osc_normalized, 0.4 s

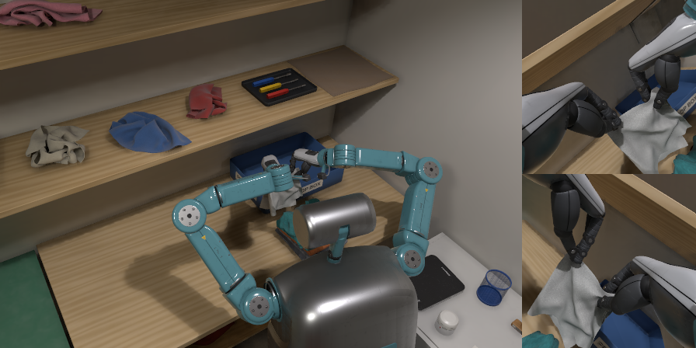R 540 -46 260, 23 28 -93, 86 40 33, 0, tips 16 37 125, 22 49 125, 3 47 125. L 519 41 284, 33 -17 -93, -94 -2 -33, 0, tips 14 -45 123, 24 -45 124, 3 -51 126. Base. Camera -567 525 1311, 70 -29 -65, -35 -94 4

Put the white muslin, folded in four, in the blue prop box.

[0.100, -0.064, -0.004, -0.002, -0.018, -0.006, 1.00, 0.000, 0.000, 0.000, 0.000, 0.000, 0.000, 0.000, 0.000, 0.000, 0.103, -0.061, -0.003, 0.000, -0.017, -0.007, 1.00, 0.000, 0.000, 0.000, 0.000, 0.000, 0.000, 0.000, 0.000, 0.000, 0.000, 0.000, 0.000]
